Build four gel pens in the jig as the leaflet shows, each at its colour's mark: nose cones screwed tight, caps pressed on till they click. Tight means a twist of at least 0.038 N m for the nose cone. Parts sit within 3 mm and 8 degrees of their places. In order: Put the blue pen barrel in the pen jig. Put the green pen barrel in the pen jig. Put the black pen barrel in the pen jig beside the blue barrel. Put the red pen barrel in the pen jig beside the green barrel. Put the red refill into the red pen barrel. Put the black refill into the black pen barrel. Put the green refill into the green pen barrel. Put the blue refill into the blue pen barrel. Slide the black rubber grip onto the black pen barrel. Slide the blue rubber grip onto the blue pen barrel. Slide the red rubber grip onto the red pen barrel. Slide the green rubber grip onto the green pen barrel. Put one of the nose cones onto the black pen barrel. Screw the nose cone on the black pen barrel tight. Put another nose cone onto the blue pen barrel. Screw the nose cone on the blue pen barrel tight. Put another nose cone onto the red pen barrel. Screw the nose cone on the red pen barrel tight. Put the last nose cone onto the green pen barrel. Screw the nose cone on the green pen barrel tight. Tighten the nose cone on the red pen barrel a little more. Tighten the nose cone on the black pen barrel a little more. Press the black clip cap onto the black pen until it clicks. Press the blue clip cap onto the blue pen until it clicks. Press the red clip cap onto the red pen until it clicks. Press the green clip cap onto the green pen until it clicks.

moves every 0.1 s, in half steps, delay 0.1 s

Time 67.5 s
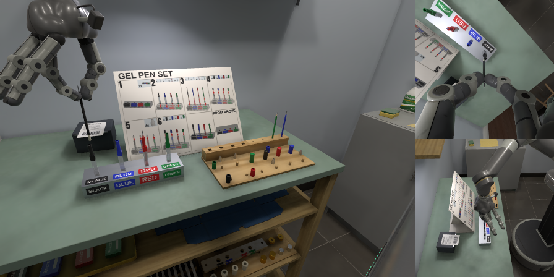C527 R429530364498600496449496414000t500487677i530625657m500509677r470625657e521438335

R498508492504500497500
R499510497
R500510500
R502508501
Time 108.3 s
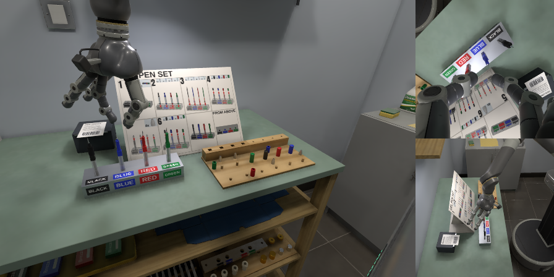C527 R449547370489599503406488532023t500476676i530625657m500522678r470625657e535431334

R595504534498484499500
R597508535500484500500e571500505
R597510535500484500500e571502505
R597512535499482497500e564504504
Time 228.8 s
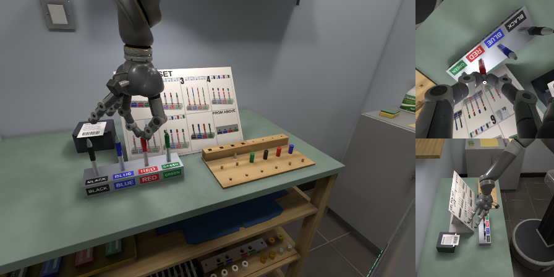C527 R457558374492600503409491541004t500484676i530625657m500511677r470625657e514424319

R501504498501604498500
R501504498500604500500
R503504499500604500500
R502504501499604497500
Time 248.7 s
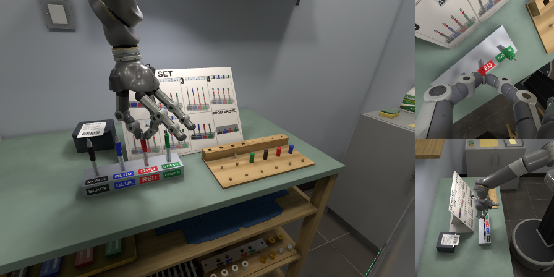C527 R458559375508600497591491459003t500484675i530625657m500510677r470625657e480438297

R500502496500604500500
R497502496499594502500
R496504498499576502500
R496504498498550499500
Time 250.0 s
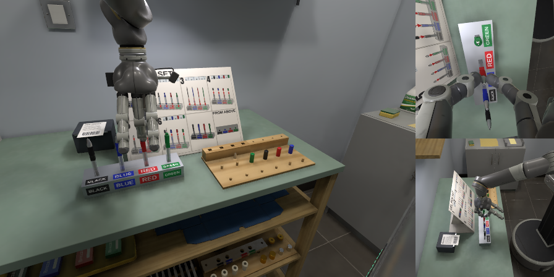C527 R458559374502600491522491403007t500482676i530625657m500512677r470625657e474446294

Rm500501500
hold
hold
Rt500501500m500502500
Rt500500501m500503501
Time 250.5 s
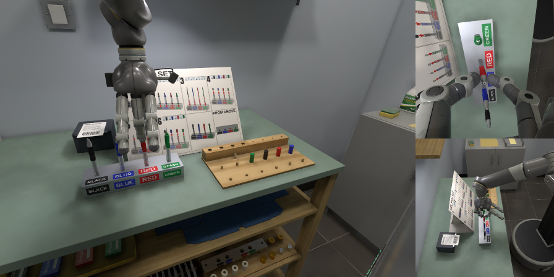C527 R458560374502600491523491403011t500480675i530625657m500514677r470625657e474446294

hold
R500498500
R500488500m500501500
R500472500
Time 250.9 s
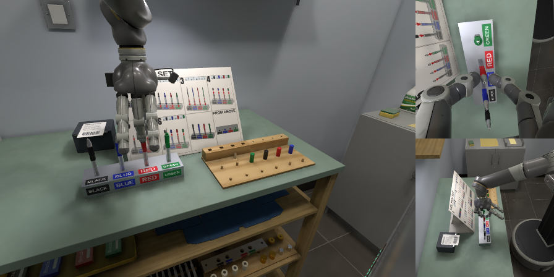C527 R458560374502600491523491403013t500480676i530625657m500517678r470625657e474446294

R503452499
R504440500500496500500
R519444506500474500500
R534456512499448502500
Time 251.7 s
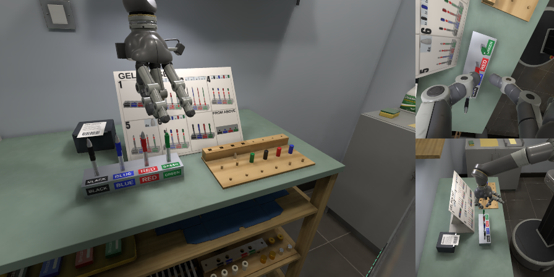C527 R467544377504600493566492425014t500480676i530625657m500517678r470625657e483432295

R538508514499424502500
R536510513500424500500
R533512511500426500500
R531512510499426502500
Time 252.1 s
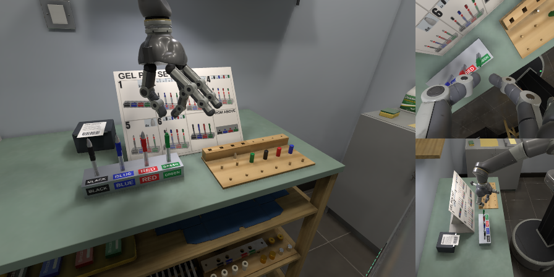C527 R476546381507600496597492475014t500480676i530625657m500517678r470625657e490427300

R533512511497424501500
R534512509498424499500
R529512509500426500500
R527514508497426501500
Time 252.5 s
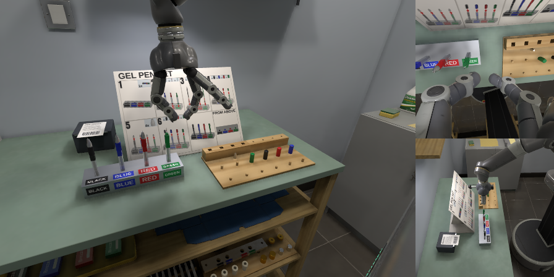C527 R483549383508600499594493533014t500480676i530625657m500517678r470625657e497424305

R529514509497426501500
R531514510498426499500
R529514509498426499500
R527514508498424499500
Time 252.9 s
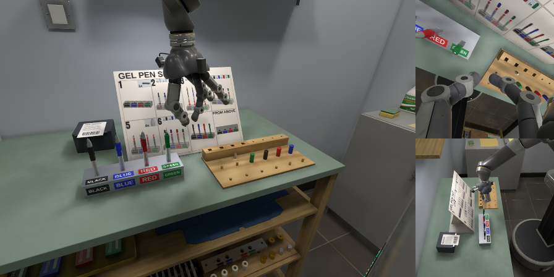C527 R488552385508600502566494575014t500480676i530625657m500517678r470625657e505421310

R527514508498424499500
R529514509500426500500
R529516509500426500500
R529518509499424497500
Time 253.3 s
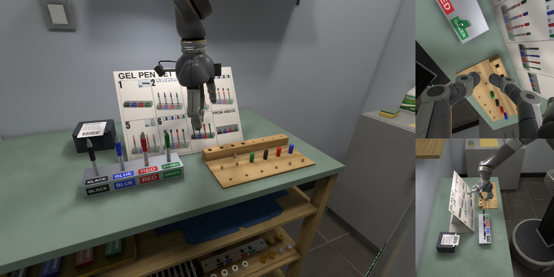C527 R495555387506600505506494600014t500480676i530625657m500517678r470625657e513420314

R528516511499424497500
R529516509501426498500
R531518510500426500500
R531518510500426500500
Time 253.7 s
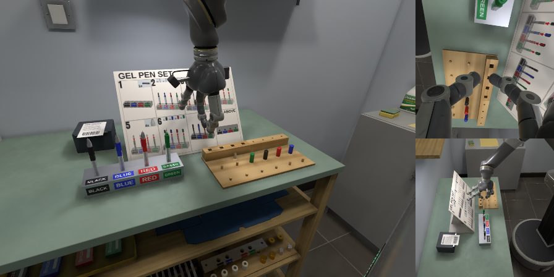C527 R502559390504600508449495586014t500480676i530625657m500517678r470625657e522419319

R533520511501426498500
R533522511501426498500
R533524511501424498500
R537526511501424498500
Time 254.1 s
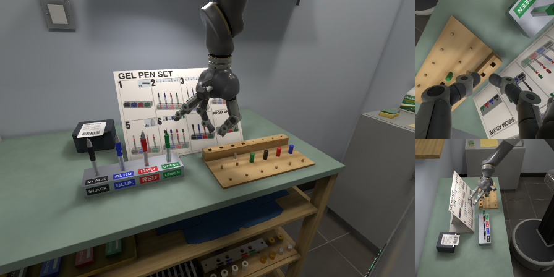C527 R508564392500600510410496543014t500480676i530625657m500517678r470625657e533421325

R541528513502426501500
R542530514502428501500
R546536516502440501500
R545542518502456501500
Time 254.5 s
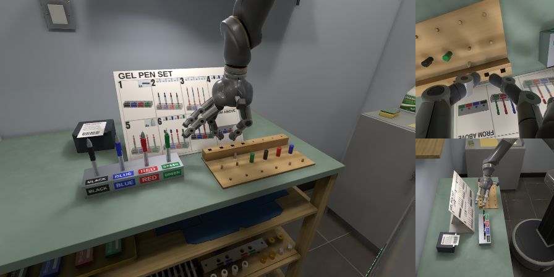C527 R517570395495599509401496487014t500480676i530625657m500517678r470625657e547425332

R536538513500476500500
R521528507
R508514502
hold
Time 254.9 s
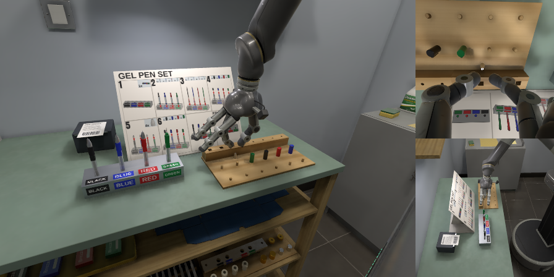C527 R524577398493599508406496466014t500480676i530625657m500517678r470625657e555431337

hold
hold
R500502500498500499500
R499504502497498496500
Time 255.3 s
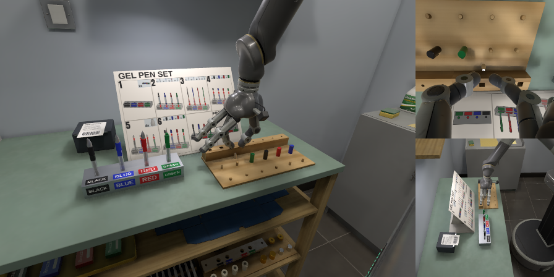C527 R525578398493599508406496466014t500480676i530625657m500517678r470625657e555432337

R499508502492494493500
R499512502489494491500
R498516504490496492500
R499522502494496494500
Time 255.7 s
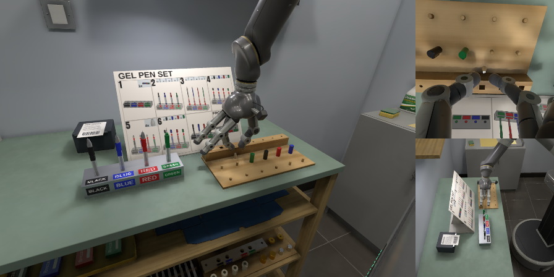C527 R525580398497600503407498463014t500480676i530625657m500517678r470625657e553435339

R500526500
R498526499
R500520500
R500514500
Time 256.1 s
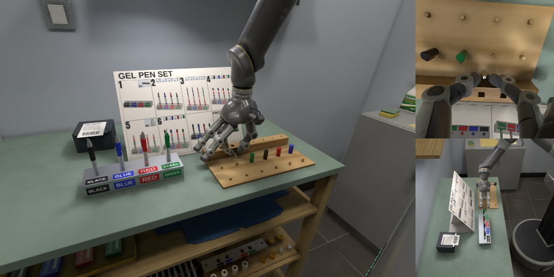C527 R525586398500600500408500462014t500480676i530625657m500517678r470625657e551439342

hold
hold
hold
R500500500
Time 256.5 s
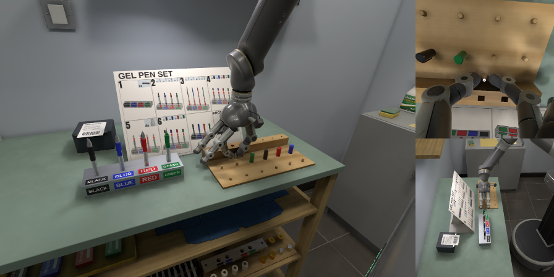C527 R525587398500600500408500462014t500480676i530625657m500517678r470625657e551441343

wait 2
Rt500505500m500489497
hold
Rm500491498
Rt500503500m500494499
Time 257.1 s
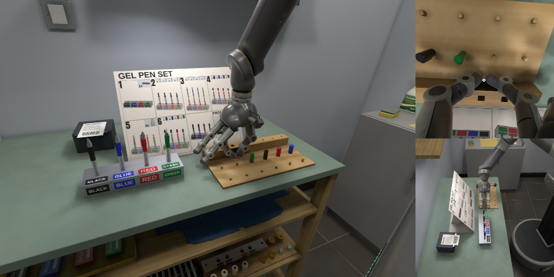C527 R525587398500600500408500462007t500482676i530625657m500512677r470625657e551441343

Rt500504499m500491498
Rt500506498m500488496
Rt500508497m500486494
Rt500509497m500485493
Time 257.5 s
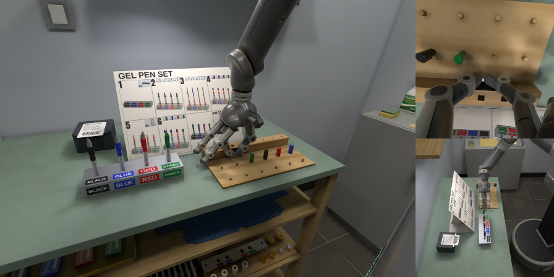C527 R525587398500600500408500462002t500483677i530625657m500508677r470625657e551441343

Rt500511496m500485492
hold
hold
R500488500
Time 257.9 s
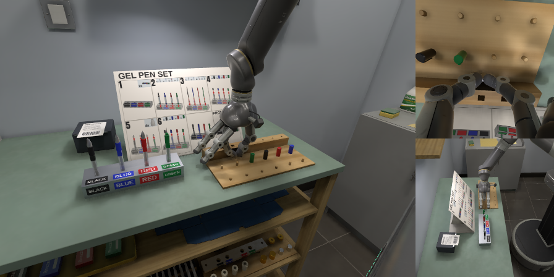C527 R525587398500600500408500462000t500484677i530625657m500507676r470625657e551441343

R498474499
R485458494500494500500
R466448488498484499500
R444440481499466497500
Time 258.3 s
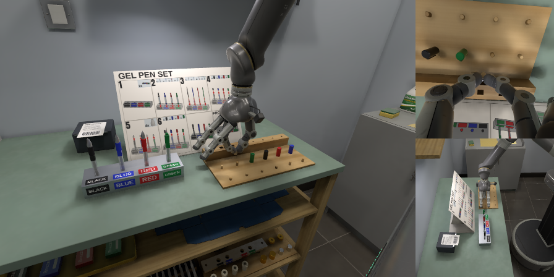C527 R523582398499600500408500460000t500484677i530625657m500507676r470625657e551437341

R427438475501450498500
R420440472501438498500
R418444471501430498500
R419446473501428498500
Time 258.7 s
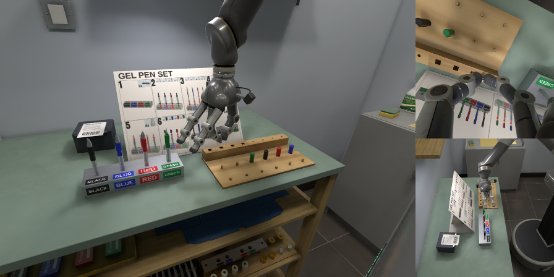C527 R509568393501600501429501430000t500484677i530625657m500507676r470625657e547429335

R415448471501428498500
R414450469500432500500
R414452469500438500500
R417460472500452500500
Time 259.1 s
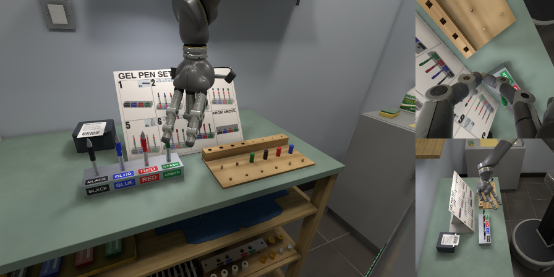C527 R490557386501600503476503403000t500484677i530625657m500507676r470625657e543424330

R425468475500468500500
R446484482500484500500
R467498489
R486504497
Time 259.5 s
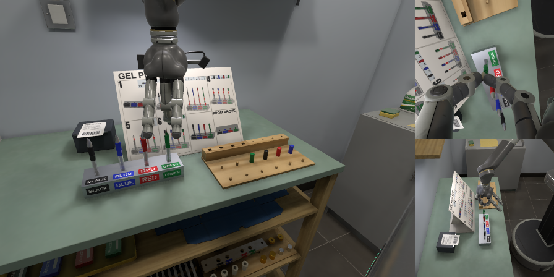C527 R474550381500600503503503400000t500484677i530625657m500507676r470625657e537423329

hold
hold
hold
R502504496504500500500
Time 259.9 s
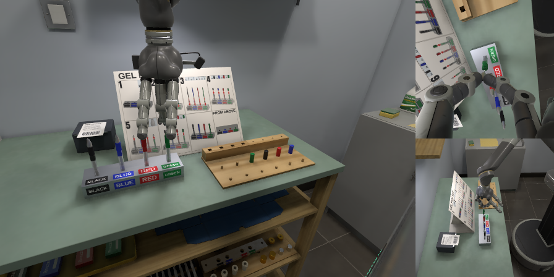C527 R473550380500600503503503400000t500484677i530625657m500507676r470625657e536424329

R501510494506500501500
R501514494504500500500
R501516498
R499516502
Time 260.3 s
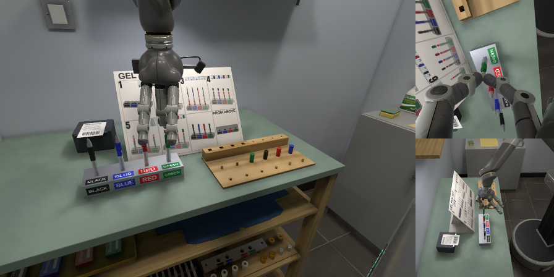C527 R473553379500600506503506400000t500484677i530625657m500507676r470625657e535423328

R500514500
R503512499
R502508501
R500506500
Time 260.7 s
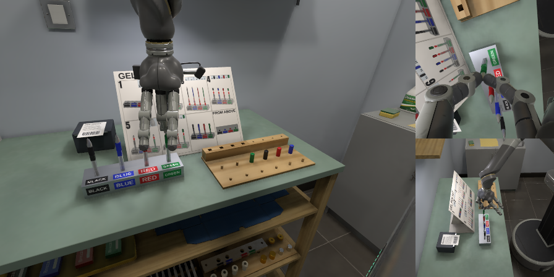C527 R473556379500600506503506400000t500484677i530625657m500507676r470625657e534424329

R500506500
R500504500
hold
hold
R498500499500528500500
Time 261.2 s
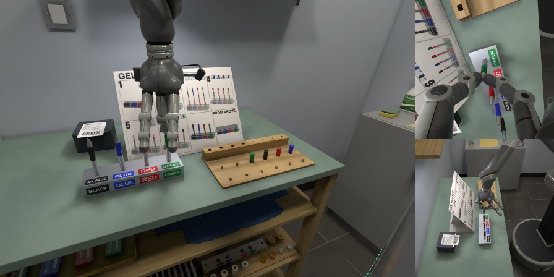C527 R473557379500600506503506400000t500484677i530625657m500507676r470625657e534425330

R496502500500558500500
R495502502500580500500e474500493
R496502500500596500500
R497502501500604500500
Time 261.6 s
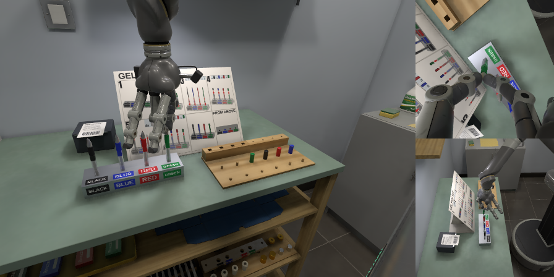C527 R472557379502600506465506407000t500484677i530625657m500507676r470625657e530425328

R496502503500606500500t500502499m500498499
R496502503498604499500t500503498m500497498
R498502504498604499500t500505497m500496497
R500502504500604500500t500507497m500493496
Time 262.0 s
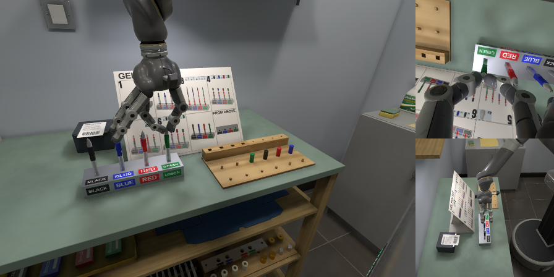C527 R471557380506600502408506461002t500483677i530625657m500509676r470625657e523425326

R500500504500604500500t500509497m500491496
R501500503500604500500t500510497m500488495
R503502504500604500500
R503502504500604500500
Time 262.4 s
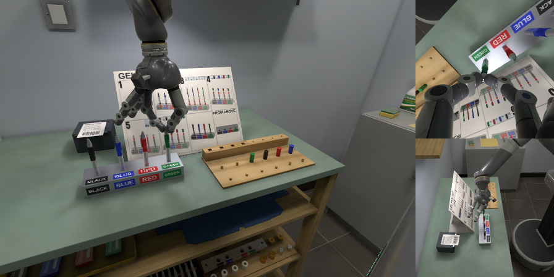C527 R471557381505600497409506540001t500485676i530625657m500509676r470625657e517426324

R504502502500604500500
R504502502500604500500t500501500m500495499
R504502500500604500500m500492499
R504502500500604500500m500490498
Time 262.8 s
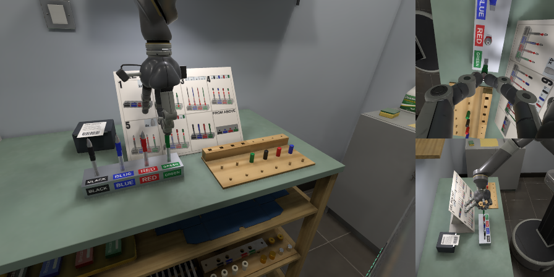C527 R472557381502600494457506590001t500485676i530625657m500509676r470625657e513426321

R505502498500604500500t500504498m500488496
R505504498500604500500t500506497m500487495
R504504497500604500500t500509496m500487493
R503504495500604500500e482494479
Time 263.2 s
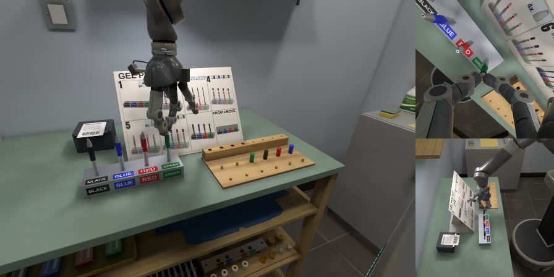C527 R473557381498600494536506593002t500482677i530625657m500507677r470625657e509425317

R503504495500602500500
R503502495500602500500t500505499m500500499
R501502494500604500500t500508498m500500498
R500502496501604498500t500510498
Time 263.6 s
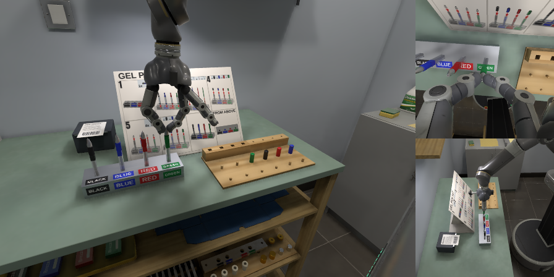C527 R473557381494600497592507538001t500482676i530625657m500506676r470625657e504424312

R500502496501604498500t500511497m500495497
R498502495500604500500m500490496
R498504495500604500500t500508496m500487496
R498504495501604498500
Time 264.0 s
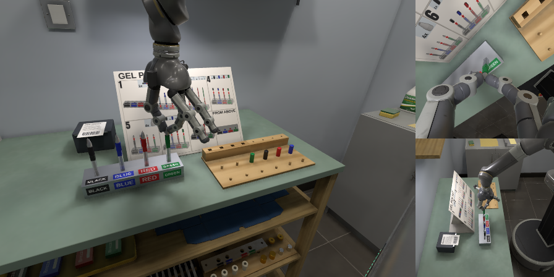C527 R473557380494600503586507450001t500487676i530625657m500511676r470625657e495425303

R497504496501600498500
R496504495500586500500t500499499m500493498
R498502499498566499500t500498500m500490497
R500502500498536499500t500499499m500487495
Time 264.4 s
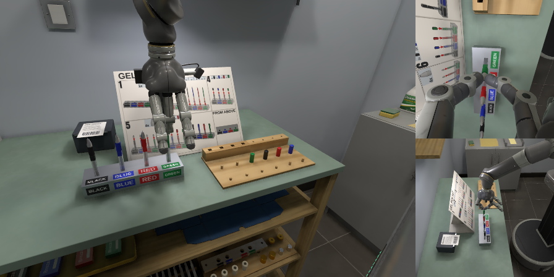C527 R473557379498600507529507404002t500485676i530625657m500509676r470625657e484431295

Rt500503498m500487494
Rt500507497m500488494
Rt500512496
R500502500
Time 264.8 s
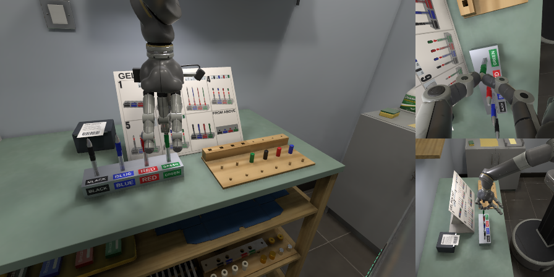C527 R473557379499600506513506401001t500481676i530625657m500505675r470625657e482433294

hold
Rt500501500m500500499
Rt500499500m500499500
Rt500498500m500500499
